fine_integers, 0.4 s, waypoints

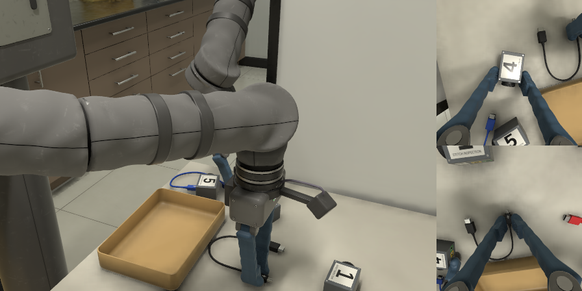R 593 -68 13, 0 0 -100, -1 -100 0, 9. L 530 91 22, 40 -16 -90, -37 -93 0, 39. Camera 755 -544 476, -38 81 -45, 91 42 -1
59299,-6837,1294,31398,-192,40,876,52957,9130,2176,29292,-5678,6723,3862

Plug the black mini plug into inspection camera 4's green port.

59107,-6710,3149,31408,147,50,0,53003,9126,2166,29300,-5683,6693,2909
